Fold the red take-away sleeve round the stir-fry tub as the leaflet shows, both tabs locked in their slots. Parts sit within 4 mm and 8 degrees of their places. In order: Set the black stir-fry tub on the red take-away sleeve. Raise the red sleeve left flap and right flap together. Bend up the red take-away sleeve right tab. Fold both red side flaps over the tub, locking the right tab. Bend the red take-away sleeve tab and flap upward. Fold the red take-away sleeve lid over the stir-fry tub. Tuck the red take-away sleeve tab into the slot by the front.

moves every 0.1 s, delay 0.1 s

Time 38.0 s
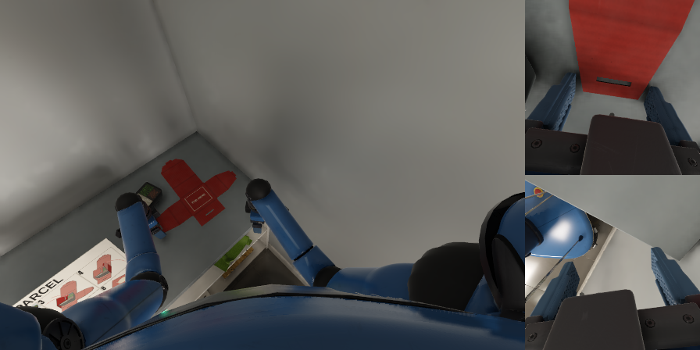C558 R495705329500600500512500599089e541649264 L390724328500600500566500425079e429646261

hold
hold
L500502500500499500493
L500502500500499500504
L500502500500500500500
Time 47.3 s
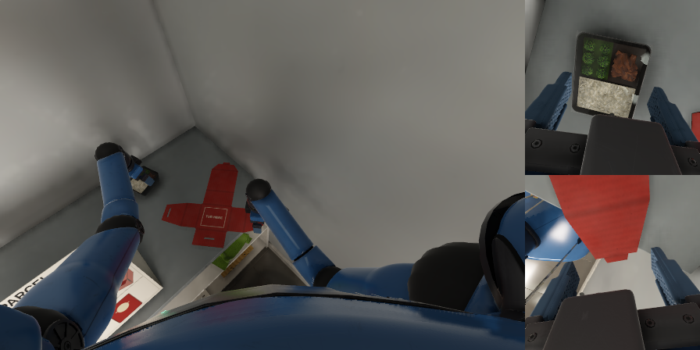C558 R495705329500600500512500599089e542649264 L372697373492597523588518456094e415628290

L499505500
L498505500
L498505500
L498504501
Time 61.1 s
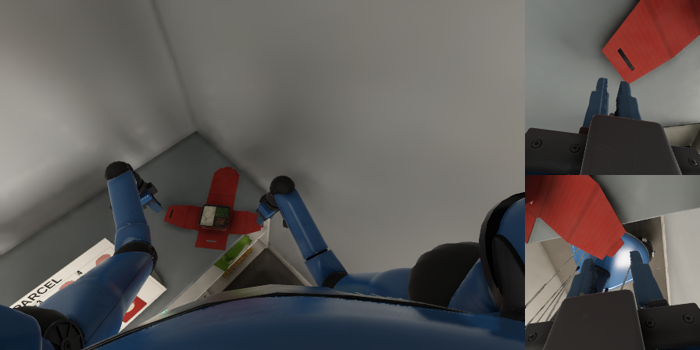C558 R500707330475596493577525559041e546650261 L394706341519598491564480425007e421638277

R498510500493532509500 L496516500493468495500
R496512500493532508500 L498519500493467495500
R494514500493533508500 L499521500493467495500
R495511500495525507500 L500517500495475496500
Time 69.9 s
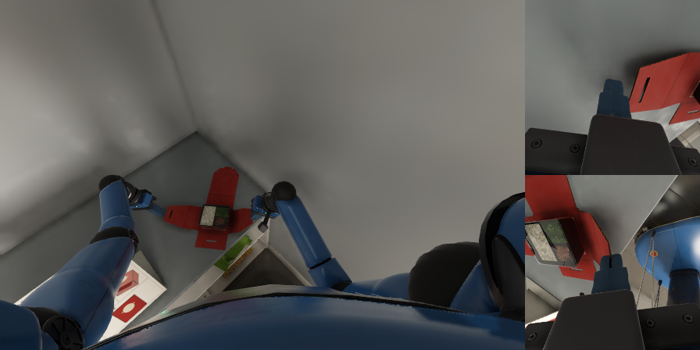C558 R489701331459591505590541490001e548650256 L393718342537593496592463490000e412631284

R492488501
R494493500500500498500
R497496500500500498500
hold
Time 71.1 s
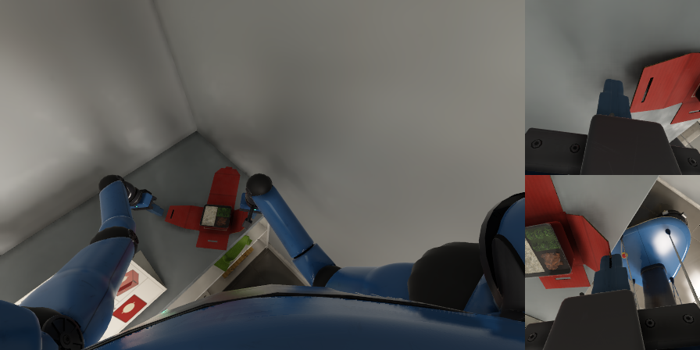C558 R489699331490599502599510489001e541649265 L393718342537593496592463490000e412631284

R507508499498500485500
R507508499498500485500
R506509499498500485500
R505510499498500486500
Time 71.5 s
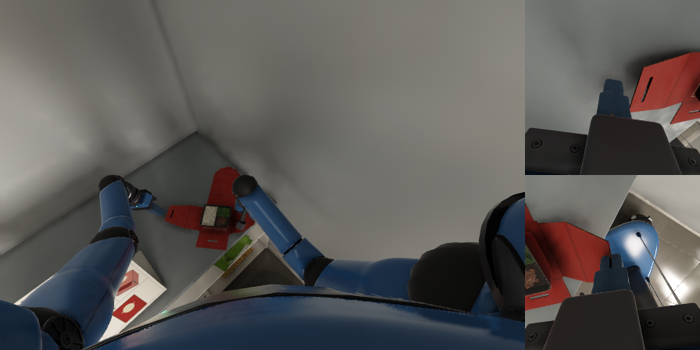C558 R491702331510599499599490489001e536647269 L393718342537593496592463490000e412631284

R505510499498500486500
R505510499498500486500
R504510499498500485500
R504510499498500485500
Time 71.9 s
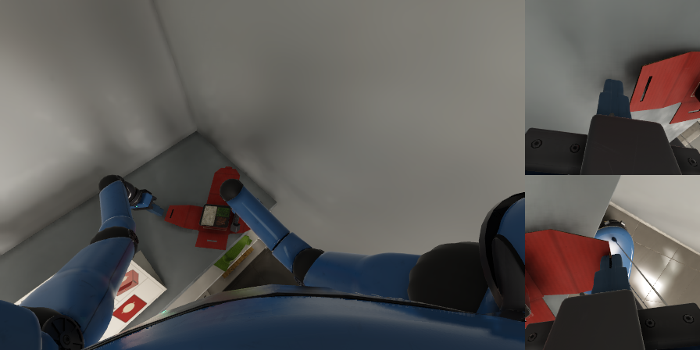C558 R494707330535593497593464490001e529645274 L393718342537593496592463490000e412631284

R503510500498500486500
R502510500498500486500
R502511500498500486500
R503511500498500487515
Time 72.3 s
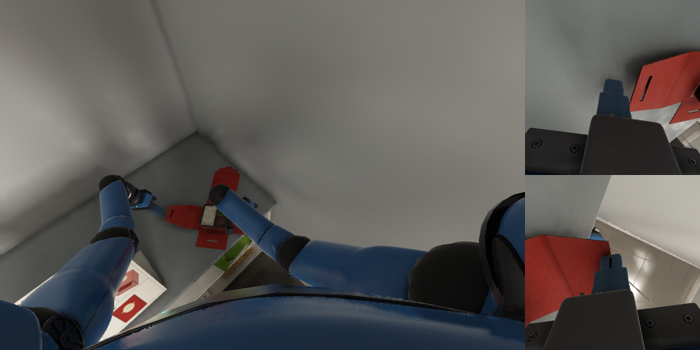C558 R496712330556583494582444491001e520640281 L393718342537593496592463490000e412631284

R502506499499500492500
R501502499
hold
hold
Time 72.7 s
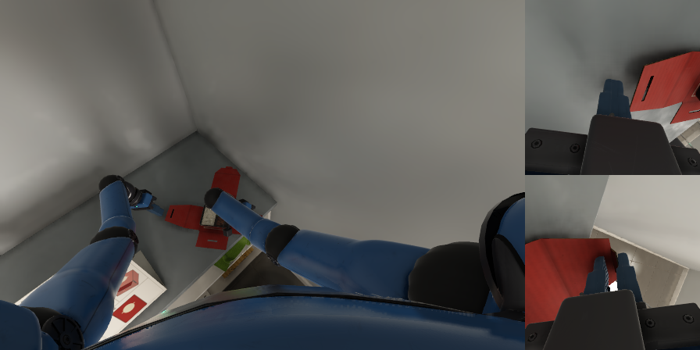C558 R496714330564576493576436491015e512634286 L393719342537593496592463490000e412631284

hold
hold
hold
R496492501501500507500
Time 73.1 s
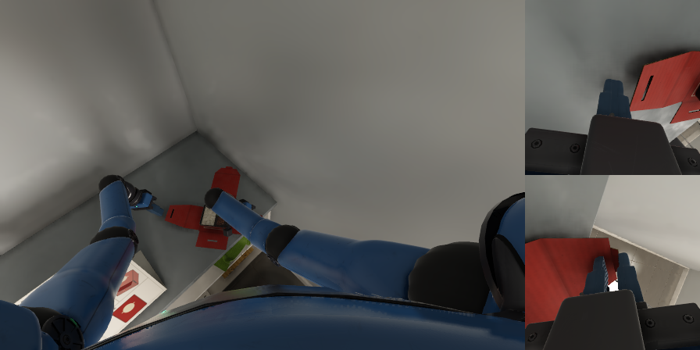C558 R496714330564577493576436491016e512635286 L393718342537593496592463490000e412631284

R492483501501500513500
R494481500501500516493
R502485499502500520500
R510489498503500523500
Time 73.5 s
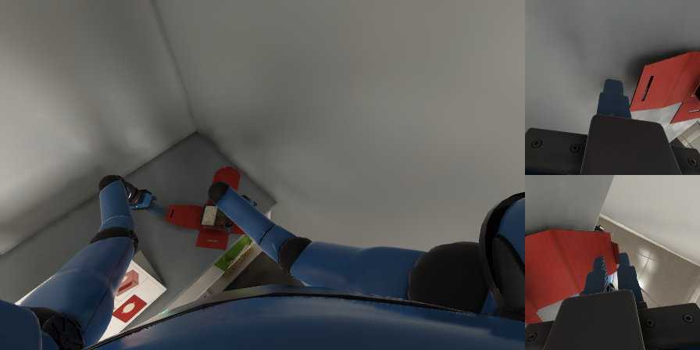C558 R494708330547588495588453490016e521640280 L393718342537593496592463490000e412631284

R514490498503500524500
R515493498502500525492
R522506498503500532500
R526520497504500538500
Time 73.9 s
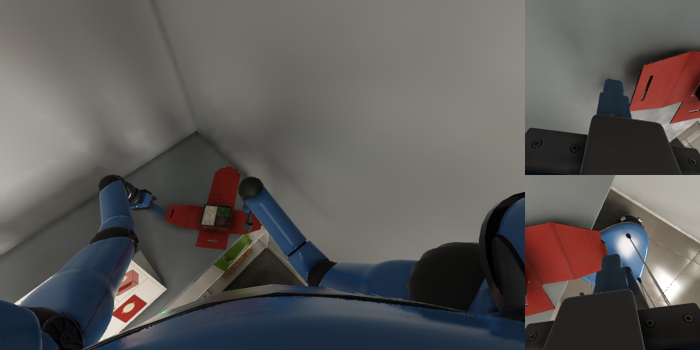C558 R500705330509600499599491489000e538648267 L393718342537593496592463490000e412631284

R512532498504500536500
R495538500504500530500
R492525501503500517500
R496508501
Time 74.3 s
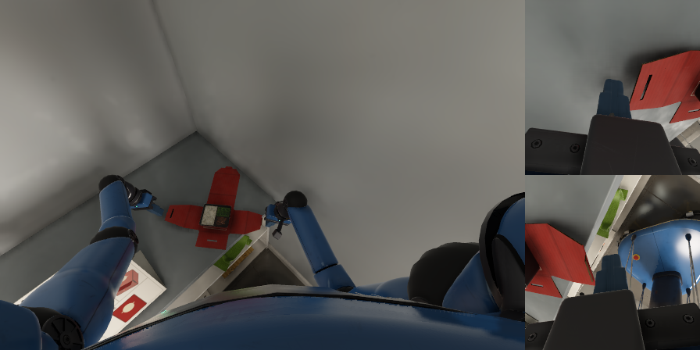C558 R503718329461592504592539490000e549650253 L392718342537593496592463490000e411631284

hold
R500501499
R500501499 L502500500
R494503501 L511502500500500498500
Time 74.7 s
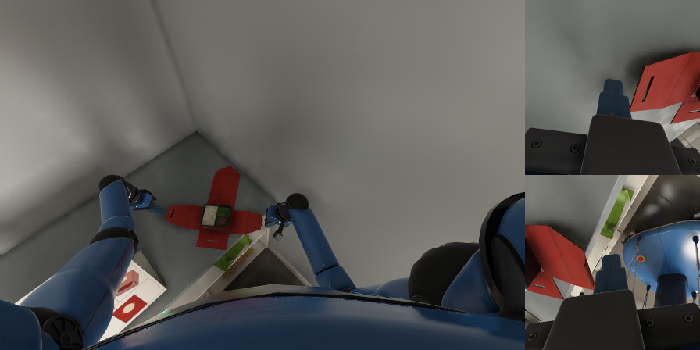C558 R503719329460591504591540490000e551650252 L393719342537593496592463490000e412631283

R487503504500501501500 L519502500500500496500
R487493504500501502500 L517491499500500496500
R490480502501500504500 L512477499500500495500
R489473501501500507500 L513470498499500493500
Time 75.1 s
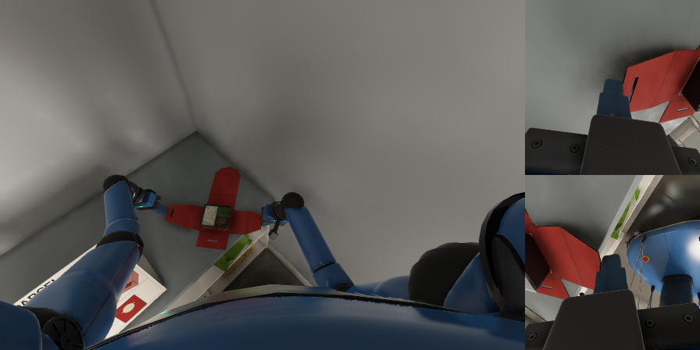C558 R498717330458591505590542490000e549650253 L399716341542591496590458490000e414633282

R485471501501500509500 L517468497499500491500
R482472501501500512500 L522468497498501488500
R479474502501500514520 L526470497498501485520
R478480503502500515500 L527477497498500484500
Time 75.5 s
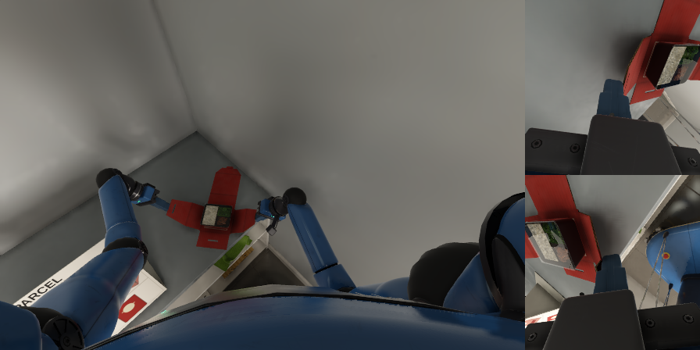C558 R491705331444583507582556490000e550650253 L407702341555583494583445491000e417636279

R477486503502500514538 L527485497498500485538
R477492502501500513500 L528491497499500487500
R476495503501500511540 L528496497499500489540
R476499502501500507540 L530501496499500493540
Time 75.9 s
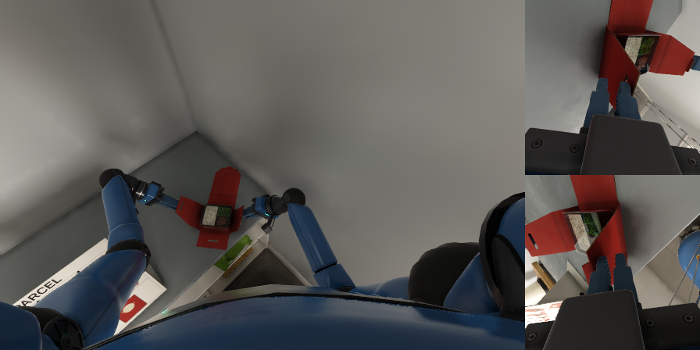C558 R481700332429570508569572492016e550650253 L419696339571570493570429492021e418637277

R475501502501500503540 L532505496500500497536
R477503503500500500526 L531510497500500500500
R481505502 L527513497500500502500
R489503501 L516510498
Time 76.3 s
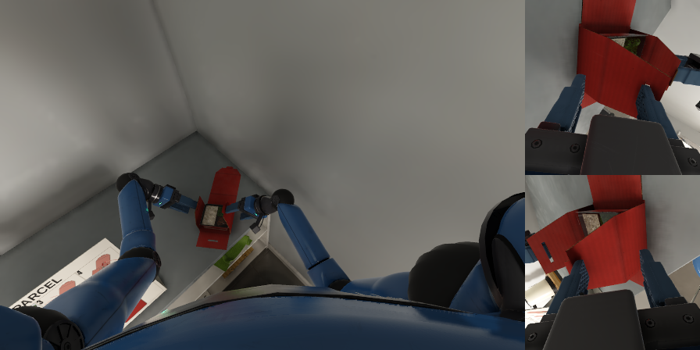C558 R470701334426567509567574492064e548650257 L433699338573568492567426492064e424640274

R497501500
hold
hold
hold
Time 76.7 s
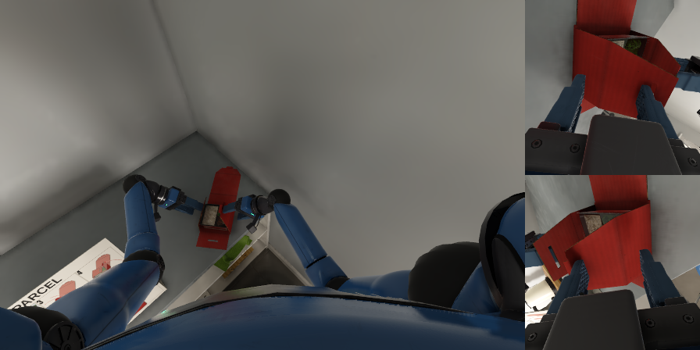C558 R468701334426567509567574492064e547650258 L435701338573568492568427492064e426641272

R500500499 L510507499500500503494
R500501499500501500500 L519513498501501506486
R498502499500501499500 L515513498502501510500
R496502500 L505510499502500513479
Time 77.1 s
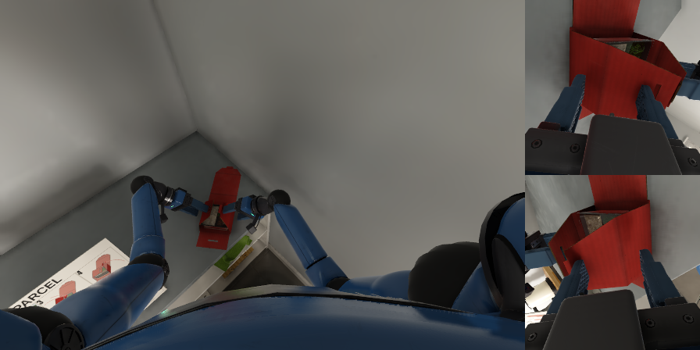C558 R469701334426567509567574492064e547650258 L440704337570571492571430491064e429643270

R493503500500500498500 L499507500502500514500
R491504501500500497500 L497505500502500515491
R491506502500500496500 L497505500501500515500
R491507501500500496500 L498504501501500512500
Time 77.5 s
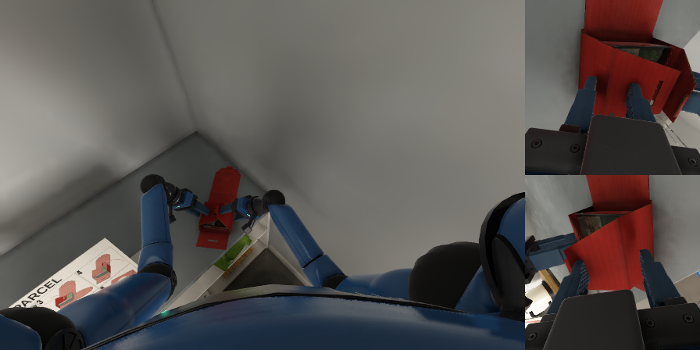C558 R465703334429570509569572491064e546650260 L440708337550586495586449489038e434645266

R492508501499500495500
R494507501499500494500 L499501500500500499497
R495507501499500494500 L498501500500500496500
R495507501499500495500 L498500500500500496500
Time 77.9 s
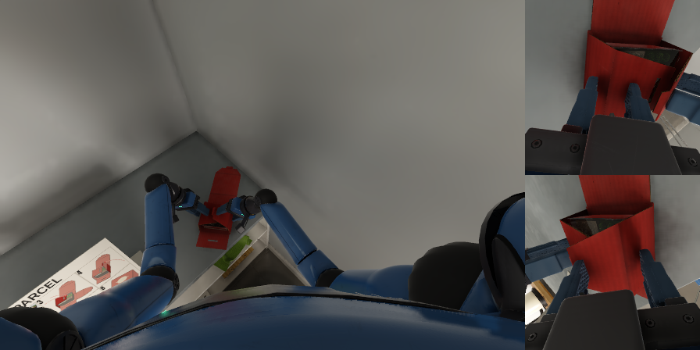C558 R462707334435575509575566491064e543649263 L439708337545589495588454489036e435646264

R496505500500500496500 L499500500499500496500
R498503500500500497500 L499500500499500496500
R499501500
L500500500500500500497
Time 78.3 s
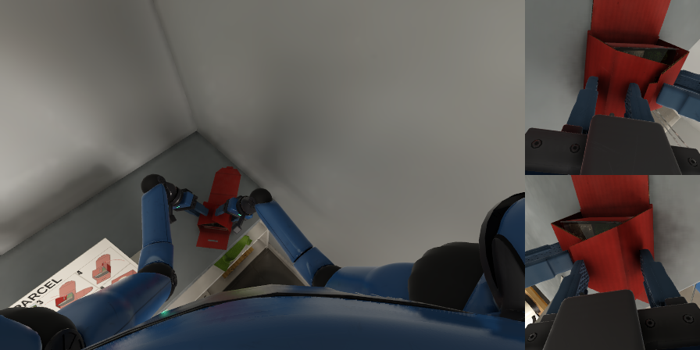C558 R461709335439579508578562490064e541649265 L439708337551586494585449490035e434645266

hold
hold
hold
hold
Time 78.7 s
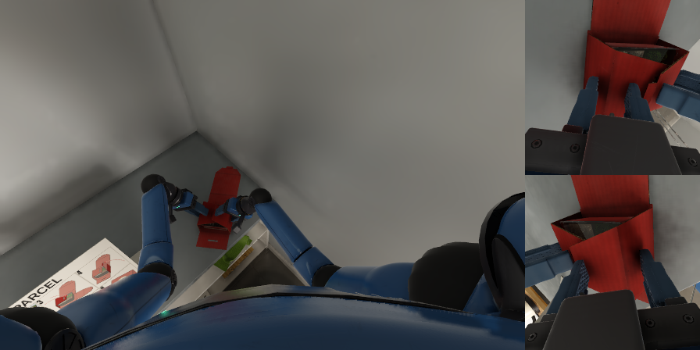C558 R461709335439579508578562490064e541649265 L439708337550586494586449490033e434645266

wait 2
R499500500
hold
R498500500
hold
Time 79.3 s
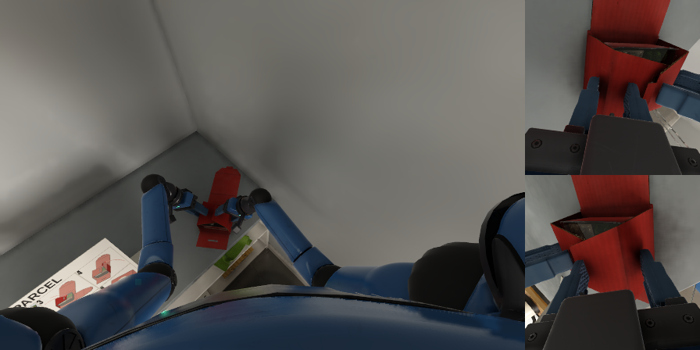C558 R461709335439579508578562490064e541649265 L439708337550586494586449490032e434645266

hold
hold
R501501500
R503501500500500500497
R505500499500500499497
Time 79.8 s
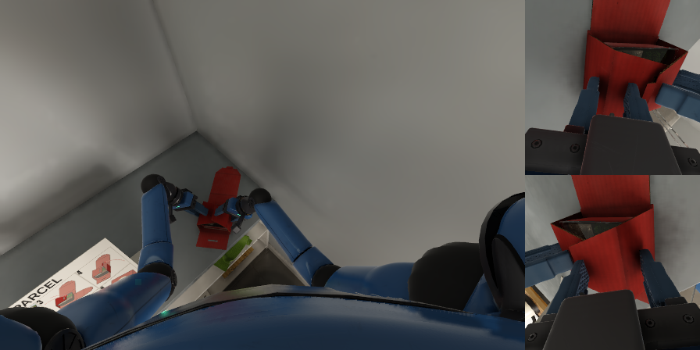C558 R461709335439579508578562490064e541649265 L439708337550586494585449490033e434645266

R506500499500500498500
R506500499499500497500 L500500500500500498500
R506500499499500496497 L499500500500500497500
R507501499499500495500 L499500500500500497500
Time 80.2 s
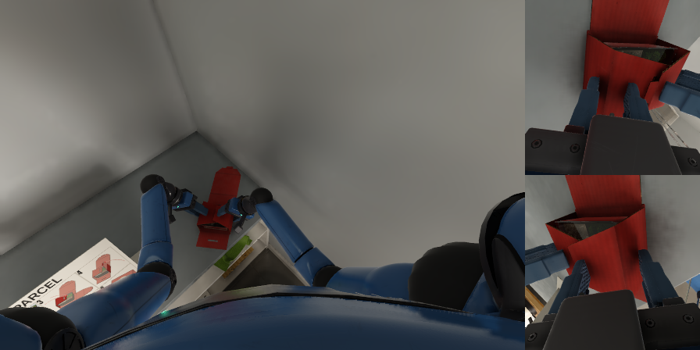C558 R463708334441581507580559490058e542649264 L439708337552585494584448490033e434645266

R507502499499500495500 L500500500500500497500
R505502500500500495500 L500500500500500498500
R501501500500500495496
R499500500500500496500 L500499500
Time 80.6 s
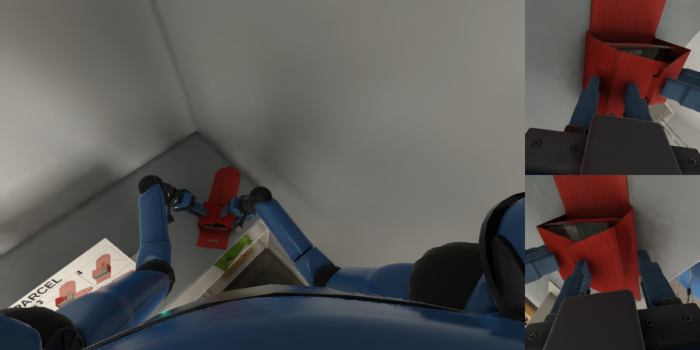C558 R466709334448585507584553490055e542649265 L439708337555583494583445490032e433644267

R497499500500500497496
R495498501499500496500
R495498501499500494500
R495499501499500494500
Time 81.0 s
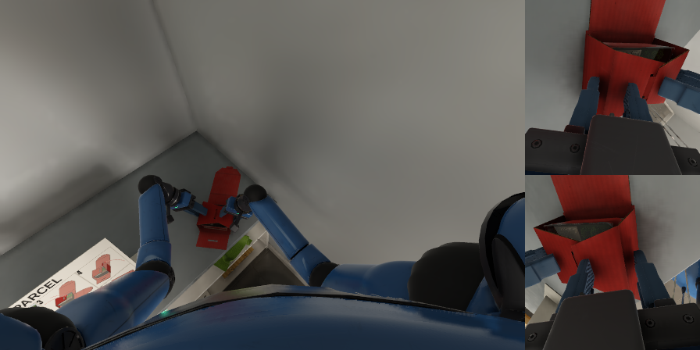C558 R464709334453588506587547489051e539648266 L439708337555583494583445490032e433644267

R495500500499500495497
R497501500
R498502500 L501501500500500501500
R498502500
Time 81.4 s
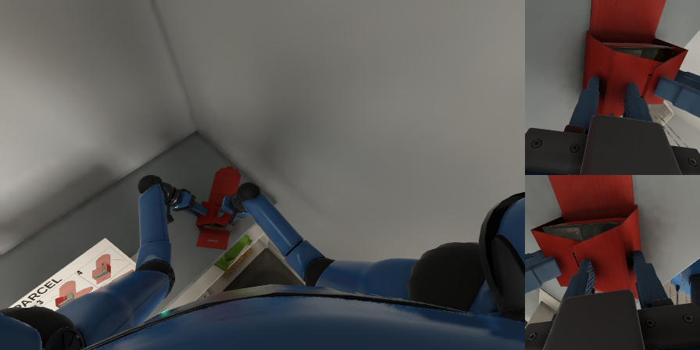C558 R463709334458591505590542489048e537647269 L439708337555583494583445490032e433644267

L501500500500500501500
R499502500
L501500500500500500497
hold
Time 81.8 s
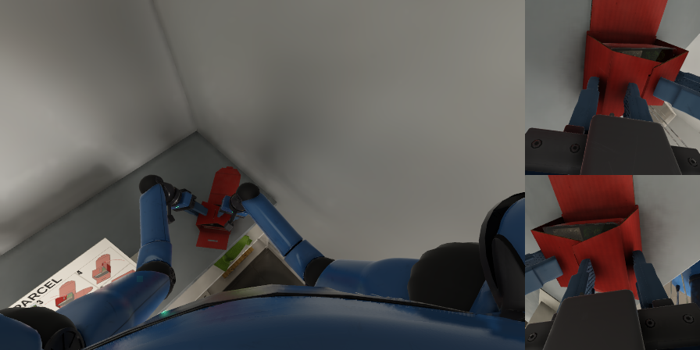C558 R462709335458591505590542489048e536647269 L439709338554584494584446490033e433645267

hold
hold
hold
R499495500 L501495499
R499489500500500500515 L501491499
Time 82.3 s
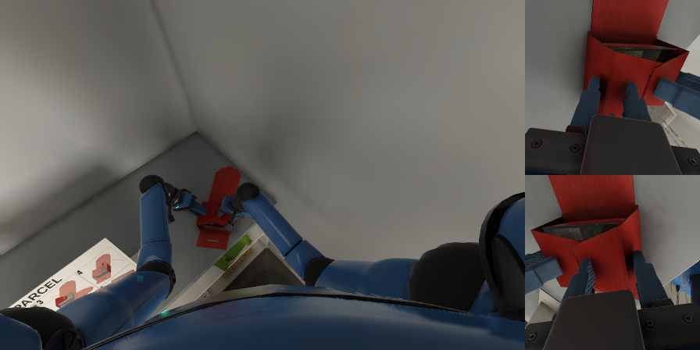C558 R462709335458591505590542489048e536647269 L439709338553584494584446490031e433645267

R499487500 L499489499500499500500
R499489500501500501525 L496487497499496500503
R499493500500501500500 L486487491498489501500
R500495500499501500510 L476490485497483503506
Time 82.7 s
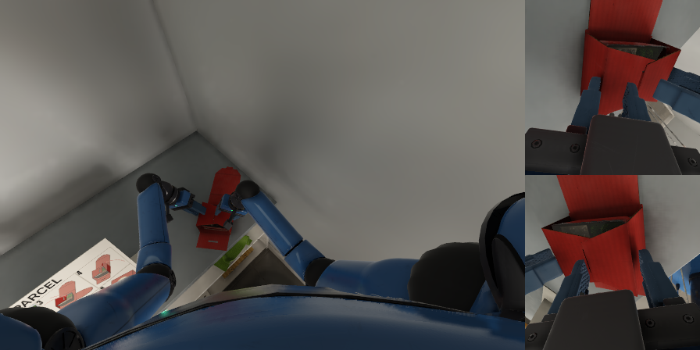C558 R462705334458591506590542489069e537647268 L438704337553584495584446492030e433645265

R499496500498504499500 L472493482498480504500
R498496500497507498504 L471495483500480504500
R498496500495510498500 L478497486503486505500
R498497500494514497504 L486499490505492506500
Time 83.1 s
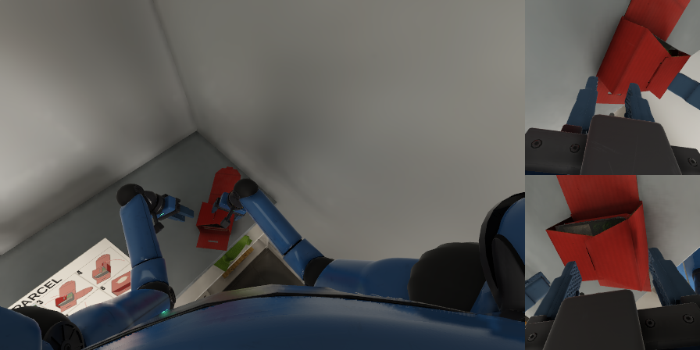C558 R462703334460591505590540482083e536647269 L426701330548587508585451518036e435648254

R497497500493518496500 L494502490506496507500
R496497501492520495503 L500504488507498508497
R496497501490524494500 L504506485508500508500
R495498500490528493504 L508507481509502509500
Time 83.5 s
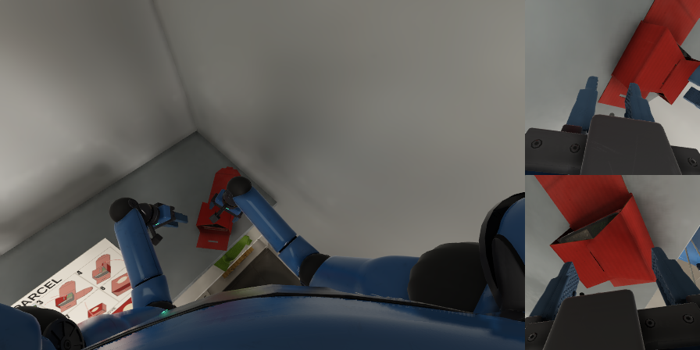C558 R460702335465594505585534459090e533646272 L422701325539590519588457522036e440650243

R494498500491531492500 L512508478509503511500
R494498500491534492500 L515510475509505512493
R494498500491537491500 L518512473510507514500
R494499501492540490500 L521514471510509516494
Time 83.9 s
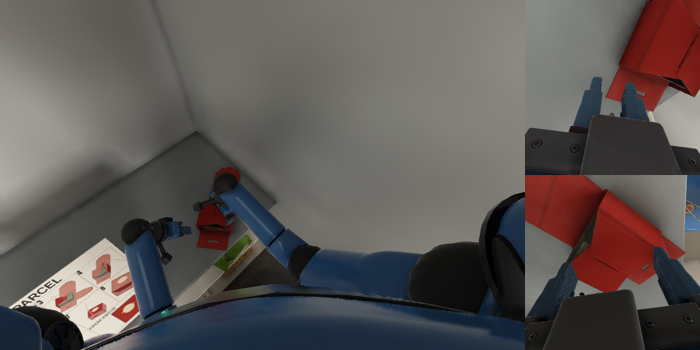C558 R458701335480598503555514418094e526643276 L427705315524592531595471512026e449649226

R493499501494544489500 L524517468509513518500
R493499501496543489500 L524517469508515518500
R495499500498526493500 L514510481505509511500
R498499500500509497500 L504503494502503503500
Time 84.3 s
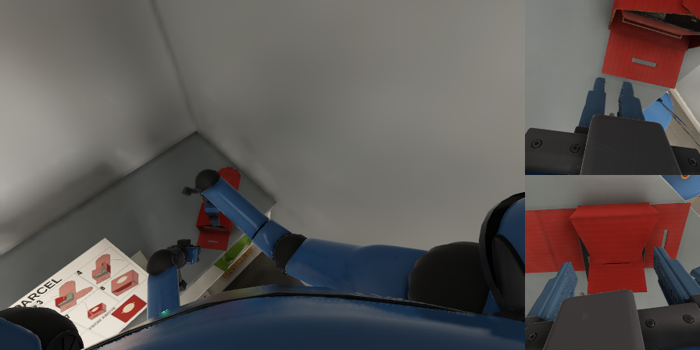C558 R455701335497600501495500400094e516638282 L437712302507591541600497491020e452642202

hold
hold
hold
hold
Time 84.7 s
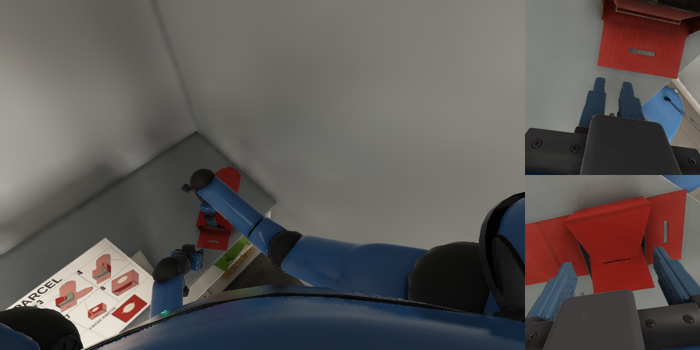C558 R454700335500600501487501401094e515637283 L439713300505590542599500488020e451641199

R500500499
L500500500 B500500501
R501500500 L501500501 B500500502
R503500501500501500500 L502500501 B500500503
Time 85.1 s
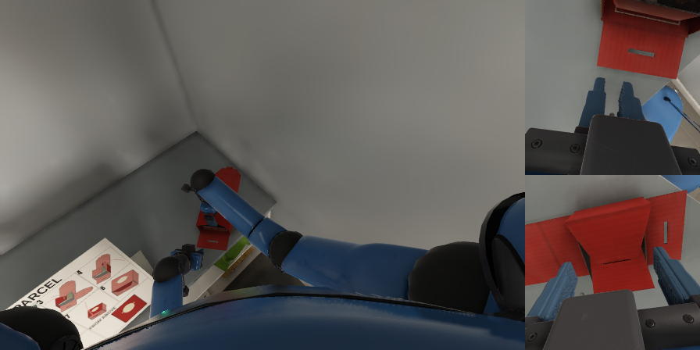C558 R454700335500600501487501401094e515637283 L439713300505590542599500488020e451641199

R504500502 L502500501500501500500 B500500504
R504500502 L502499502 B501499505
R504499501500501500500 L503499502500501500500 B501499505
R505499501500502500500 L504500502500502500500 B500499506
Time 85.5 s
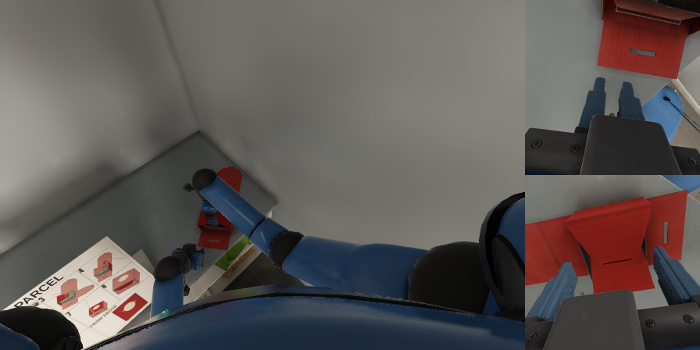C558 R456701336500600501487501401094e516637283 L439713301506590542599500487020e451641200

R505500502 L504500502500502500500 B500500508
R506500502500502500500 L504500502500502500500 B501500509
R507500502500502500500 L504500503500502500500 B501499509
R507500502500502500500 L504500504500502500500 B500499510
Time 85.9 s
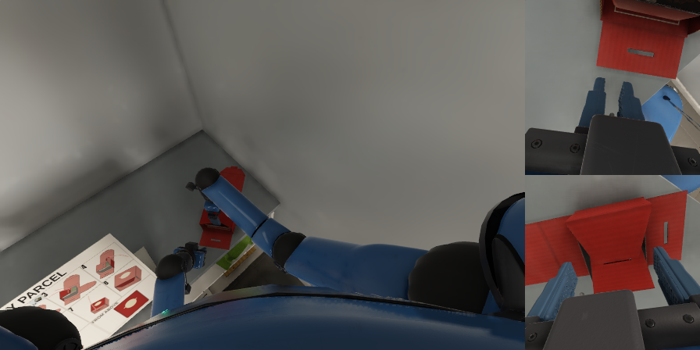C558 R458700337500600501484501401094e517638282 L441713302507590542599500484020e449642200

R508500502500502500500 L506499504500502500500 B501499512
R509500502500503500500 L507499504500502500500 B501499512
R510500503500503500500 L506500504500503500500 B501499513
R510500503500503500500 L506500504500503500500 B501499514
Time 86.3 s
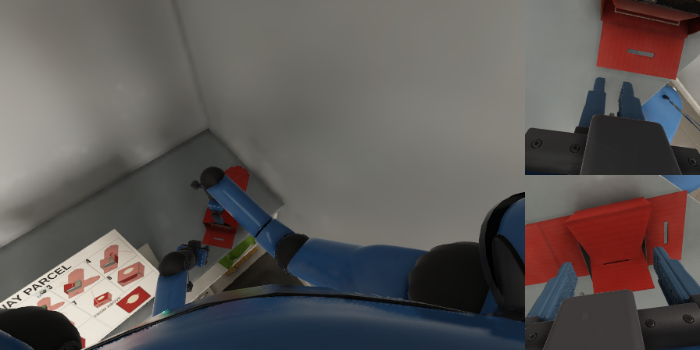C558 R462701337500600501480501402094e519639282 L444713304508590542598500482020e447643201

R510500502500503500500 L507500504500503500500 B501499514
R511500502500503500500 L508500505500503500500 B501499515
R512499502500503500500 L508500505500503500500 B501498516
R513499502500503500500 L508499505500504500500 B501498517
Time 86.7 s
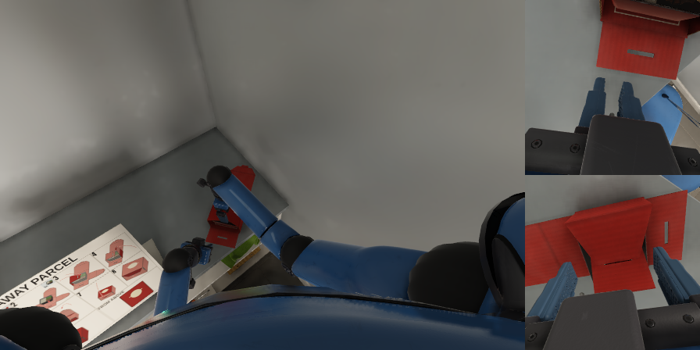C558 R467701339500600501476500403094e522641281 L447713306510590542597500477020e445643203

R514500502500503500500 L509499505500504500500 B501499518
R514500502500504500500 L510500504500504500500 B501499518
R513500503500504500500 L510500504500504500500 B501498518
R514500502500504500500 L510500505500504500500 B501498519
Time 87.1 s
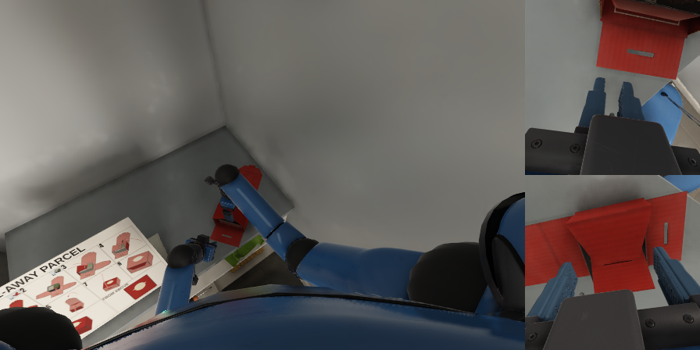C558 R472700340500600501470500404094e525642280 L451713308512590541596500471020e443644205

R515500502500504500500 L510500506500504500500 B502499520
R515500501500504500500 L511499505500504500500 B502499521
R515500501500504499500 L511500504500504500500 B501498522
R516500501500505499500 L511500505500504500500 B501498522
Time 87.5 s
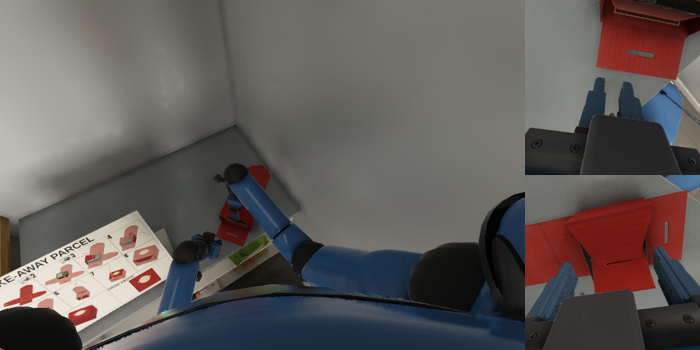C558 R479700341499600501465500406094e529644278 L455713310515590540594500465020e441645208

R517499501500505500500 L512499505500505499500 B502498522
R518500500500504500500 L513499504500505499500 B502498522
R517500500500504500500 L513500504500504500500 B501498522
R517500500500505500500 L513500505500504500500 B501498523
